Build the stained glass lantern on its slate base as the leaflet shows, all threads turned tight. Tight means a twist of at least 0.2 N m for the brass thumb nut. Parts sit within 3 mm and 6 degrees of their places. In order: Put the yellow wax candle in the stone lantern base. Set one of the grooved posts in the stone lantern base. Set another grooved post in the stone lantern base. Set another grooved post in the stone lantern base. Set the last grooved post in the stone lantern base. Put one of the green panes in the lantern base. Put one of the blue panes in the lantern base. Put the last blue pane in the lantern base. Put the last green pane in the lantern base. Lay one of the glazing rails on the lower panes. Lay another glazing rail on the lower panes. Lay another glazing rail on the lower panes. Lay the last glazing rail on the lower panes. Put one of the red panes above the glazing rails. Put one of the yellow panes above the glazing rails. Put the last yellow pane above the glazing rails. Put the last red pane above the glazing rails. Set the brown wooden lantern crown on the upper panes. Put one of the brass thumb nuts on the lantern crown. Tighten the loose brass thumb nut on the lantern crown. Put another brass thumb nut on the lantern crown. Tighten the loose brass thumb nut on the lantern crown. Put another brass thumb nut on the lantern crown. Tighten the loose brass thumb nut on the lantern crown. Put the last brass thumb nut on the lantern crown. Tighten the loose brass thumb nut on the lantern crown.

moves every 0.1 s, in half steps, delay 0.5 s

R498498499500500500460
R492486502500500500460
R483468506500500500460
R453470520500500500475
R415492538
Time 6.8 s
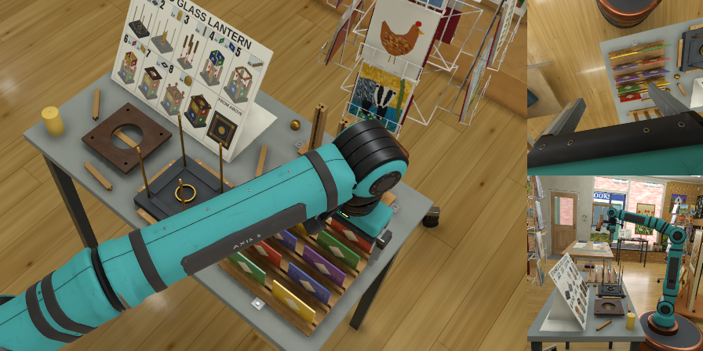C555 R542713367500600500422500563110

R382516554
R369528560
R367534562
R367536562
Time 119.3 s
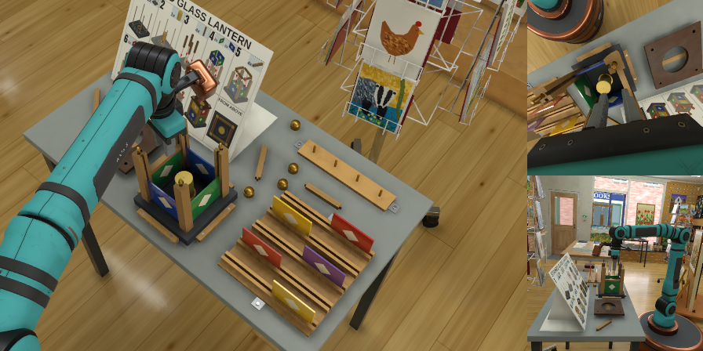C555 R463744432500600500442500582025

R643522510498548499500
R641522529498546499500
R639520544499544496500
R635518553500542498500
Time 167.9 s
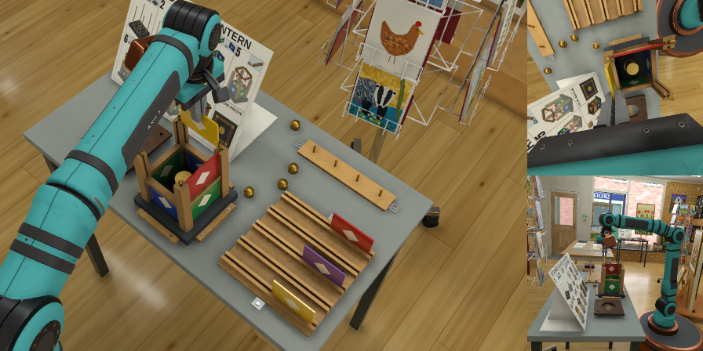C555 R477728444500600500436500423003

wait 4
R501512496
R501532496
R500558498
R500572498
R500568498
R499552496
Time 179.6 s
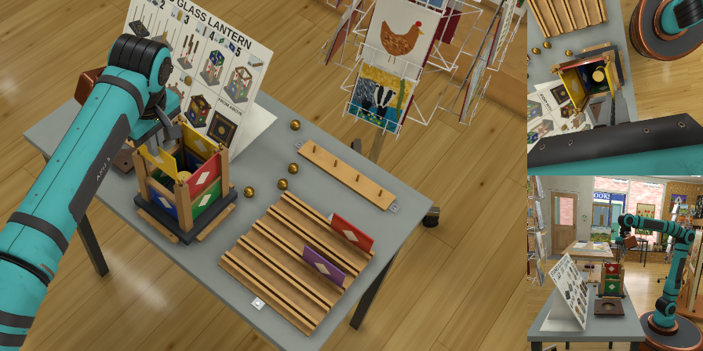C555 R458727421500600500436500423003

hold
R500514498
R500534498
R500560498
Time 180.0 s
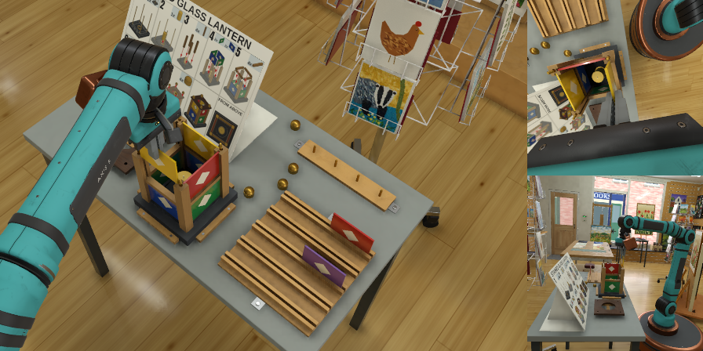C555 R458729421500600500436500423003

R499572496
R499568496
R500550498
R500532498
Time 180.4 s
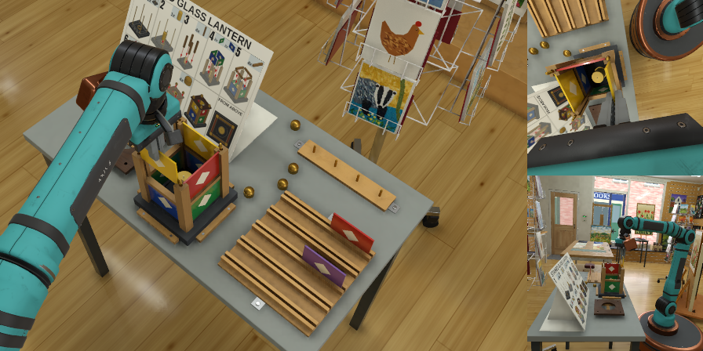C555 R458732421500600500436500423003

R498522499
hold
R500504498
hold
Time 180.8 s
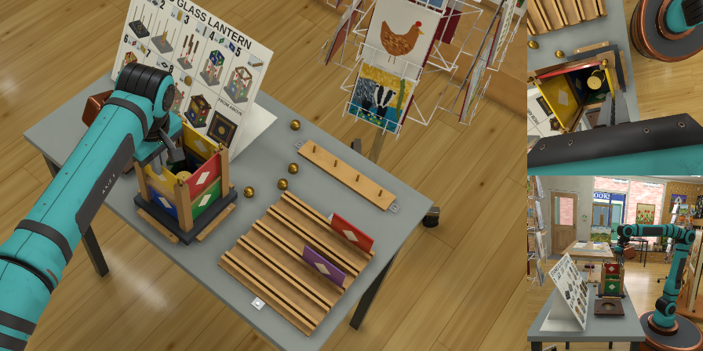C555 R458744421500600500436500423003

hold
R500502498500500500513
hold
hold
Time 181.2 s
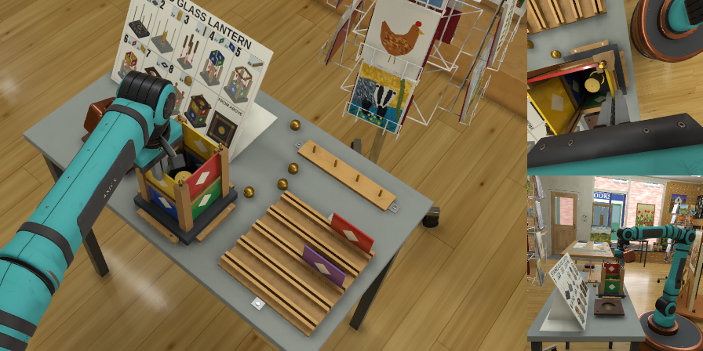C555 R458747421500600500436500423003

hold
hold
hold
hold
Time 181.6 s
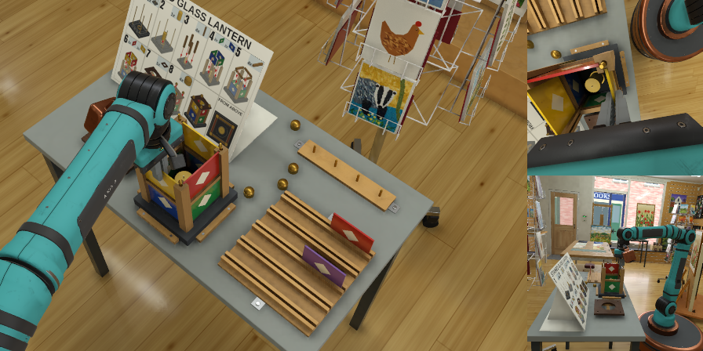C555 R458748421500600500436500423016

R500474498500500500512
R500448498
R508410498
R523394494
R565412488
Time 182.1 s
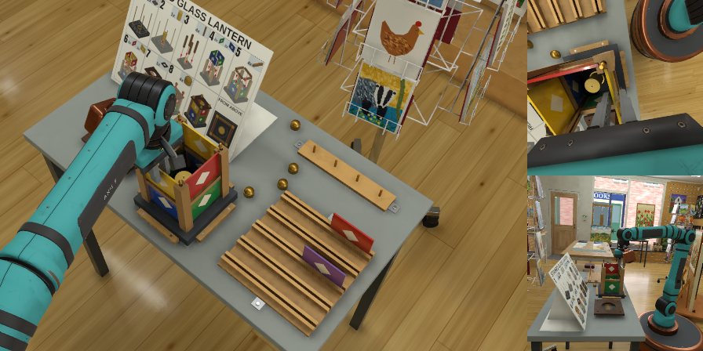C555 R458748421500600500436500423016

R605450482
R635496479
R643524477
R644538474
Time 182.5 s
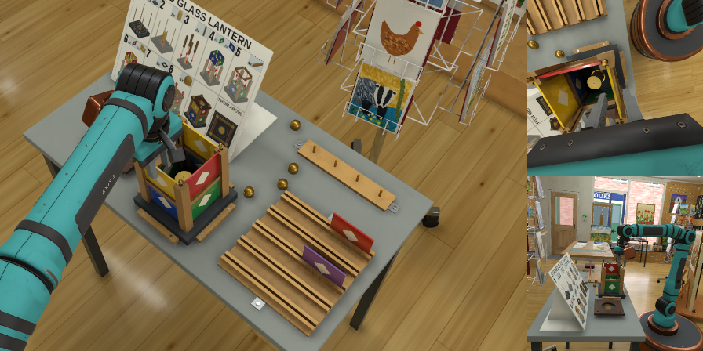C555 R459737421500600500436500423028

R644542474
R645542476
R645544476
R643544477
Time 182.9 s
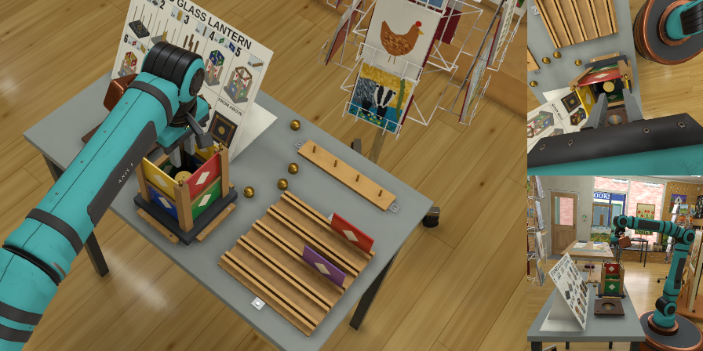C555 R477729418499600501437500423028

R645544476
R645542476
R645542476
R642542475
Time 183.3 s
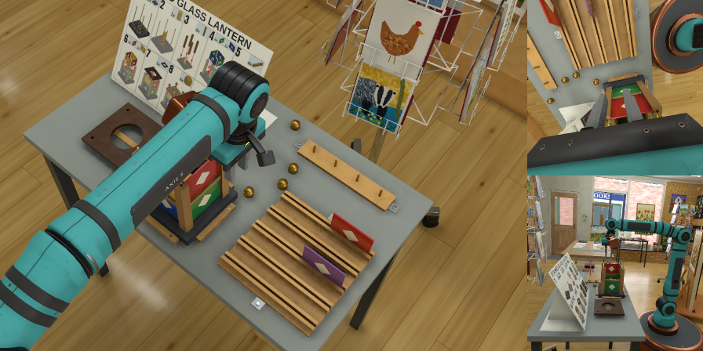C555 R503737414499600501437500423028

R640548475
R625566479
R603584483
R565584488
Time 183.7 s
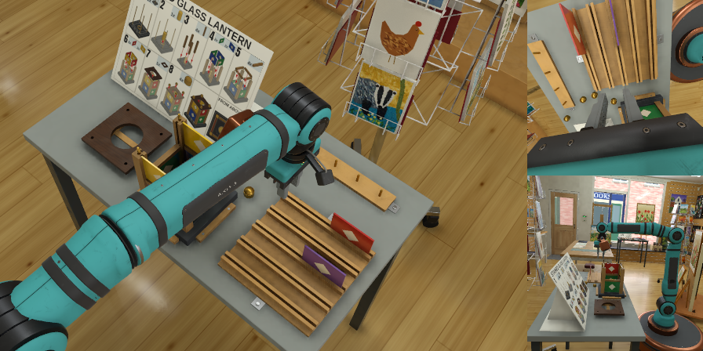C555 R529745410499600501436500423028

R533570492
R507540496
R500518500
hold
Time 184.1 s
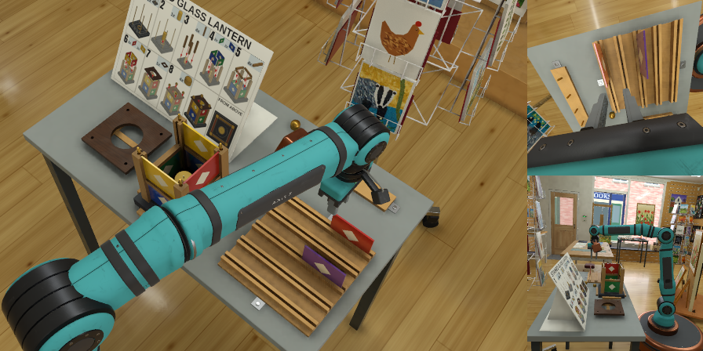C555 R554755407499600500436500423028

hold
R498498499
hold
hold
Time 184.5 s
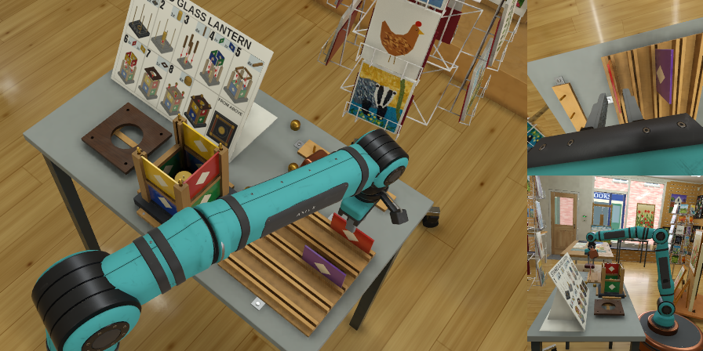C555 R560766405500600500436500423028

hold
R496496501
hold
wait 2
R498518499
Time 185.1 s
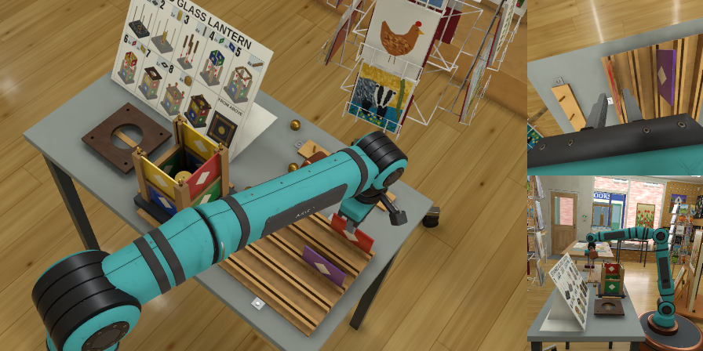C555 R560767405500600500436500423028

R498536499
R498544499
R498534500
R496518501
hold
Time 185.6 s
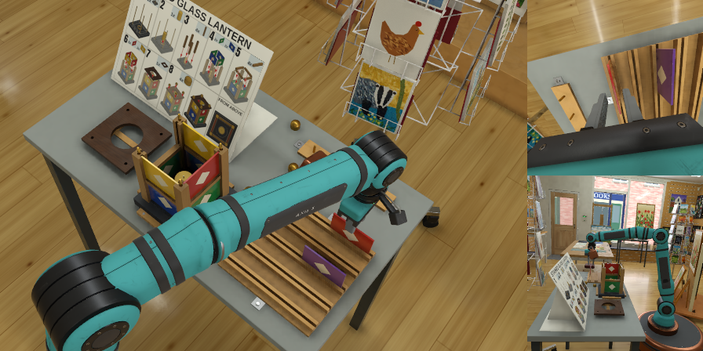C555 R560767405500600500436500423028

R498498499
R498498499500500500472
hold
hold
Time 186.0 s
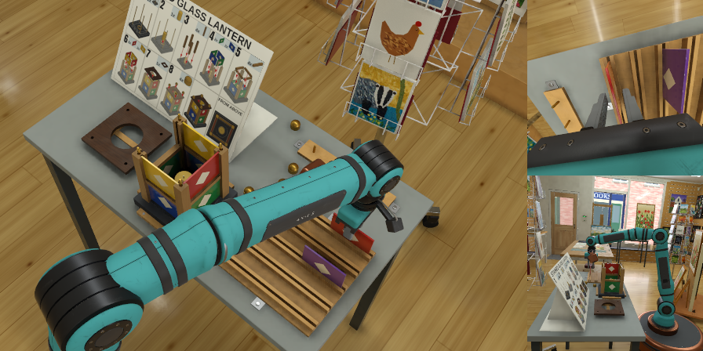C555 R560774405500600500436500423028

hold
hold
hold
R498474500
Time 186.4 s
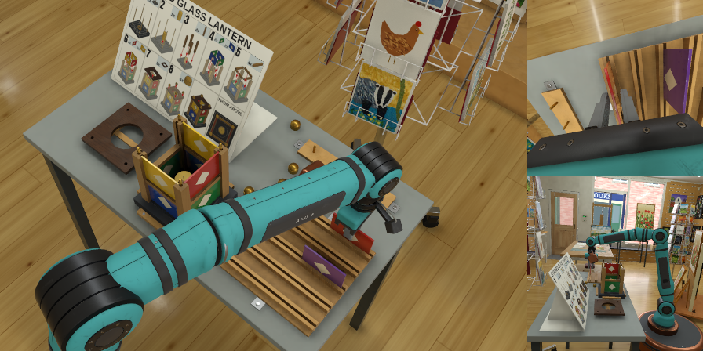C555 R560775405500600500436500423004

R498446500500502500500
R494406500500512500500
R488380501500524500500
R473364509500538500500
R454362516500546500500
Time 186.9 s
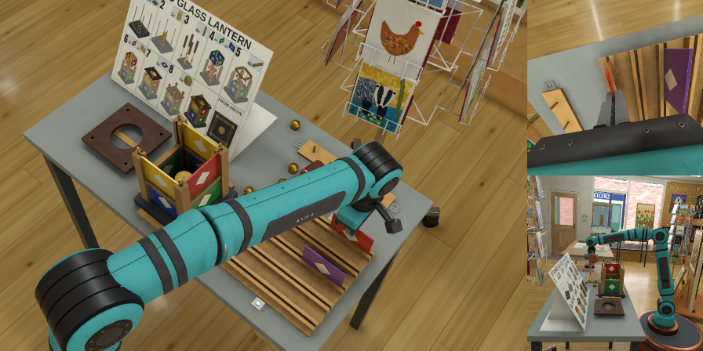C555 R560774406500600500436500423003

R426374525500552500500
R403390532500552500500
R384416539500550500500
R372432542500548500500
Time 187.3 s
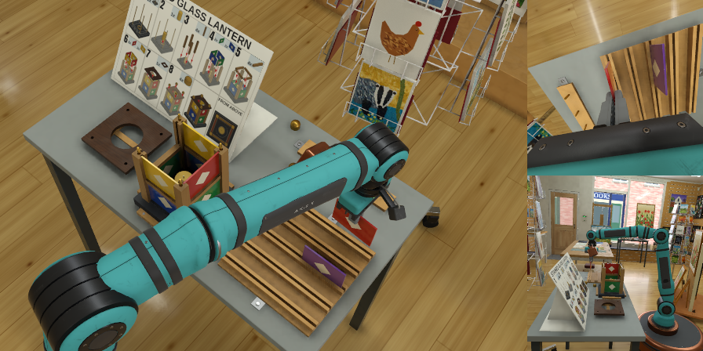C555 R558754406500600500427500432003

R365448544500546500500
R363454545500544500500
R361458547500544500500
R361458547502544501500
